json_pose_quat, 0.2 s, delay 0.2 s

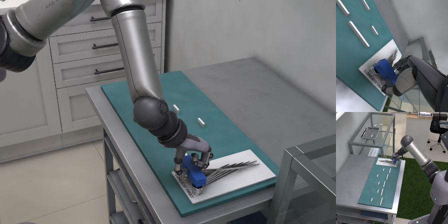R 199 -586 61, -8 -15 -99, 86 -51 0, 17, tips 14 19 91, 15 59 92, 6 38 52, -8 36 47. Base. Camera -393 -914 664, 69 47 -55, 58 -81 3
{"arm": {"position": [0.199, -0.586, 0.061], "rotation": [0.043, 0.867, 0.491, -0.072], "gripper": 0.017, "thumb": [0.014, 0.019, 0.091], "index": [0.015, 0.059, 0.092], "middle": [0.006, 0.038, 0.052], "ring": [-0.008, 0.036, 0.047]}, "base": [0.000, 0.000, 0.000]}

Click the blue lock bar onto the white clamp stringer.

{"arm": {"position": [0.199, -0.585, 0.086], "rotation": [0.037, 0.867, 0.491, -0.072], "gripper": 0.032, "thumb": [0.013, 0.010, 0.091], "index": [0.013, 0.068, 0.091], "middle": [0.006, 0.037, 0.060], "ring": [-0.008, 0.034, 0.054]}}
